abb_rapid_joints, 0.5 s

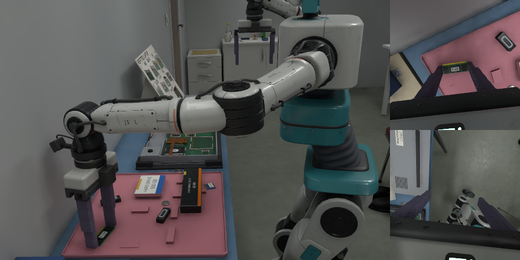R joints 141 85 -110 124 -69 113 -65, 299 -379 219, 0 0 -100, -96 -29 0, 128. L joints 75 72 -79 68 87 -85 -3, 456 576 17, 0 0 -100, 3 -100 0, 69. Torso joints 353. Base. Camera 19 1152 503, 32 -88 -35, -94 -32 -4
T_ROB_R: MoveAbsJ [140.6,85.4,-110.3,123.9,-68.9,112.5,-64.7], vmax, fine, tool0;
T_ROB_R: g_MoveTo 128.0;
T_ROB_L: MoveAbsJ [74.8,72.5,-78.7,68.1,86.9,-85.3,-2.9], vmax, fine, tool0;
T_ROB_L: g_MoveTo 68.8;
Set_torso [352.5];
Set_base [0.0,0.0,0.0];

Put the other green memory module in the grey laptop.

T_ROB_R: MoveAbsJ [140.4,85.7,-110.5,124.2,-69.2,112.3,-64.7], vmax, fine, tool0;
T_ROB_L: MoveAbsJ [78.5,72.9,-80.1,68.7,87.2,-87.6,-2.5], vmax, fine, tool0;
T_ROB_L: g_MoveTo 64.8;
Set_torso [355.0];
